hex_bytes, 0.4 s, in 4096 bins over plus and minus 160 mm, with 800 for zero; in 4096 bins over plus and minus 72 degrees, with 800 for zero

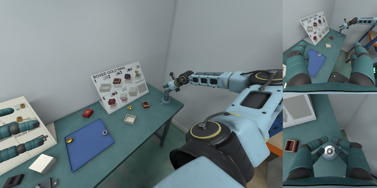R 209 444 616, -26 78 56, 91 0 42, 6, tips 19 -11 129, 19 11 128, -19 21 131, -19 -22 131. L -255 173 109, 42 40 81, 91 -17 -39, 112, tips 19 66 131, 19 -66 131, -19 -66 131, -19 66 131. Base. Camera 564, 0 63 78, 100 0 0

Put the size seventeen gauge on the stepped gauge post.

7967FC881800800800CDD80078980E800886814800882811800790813800800800800800800000800800800800800800800800800800800800800800800
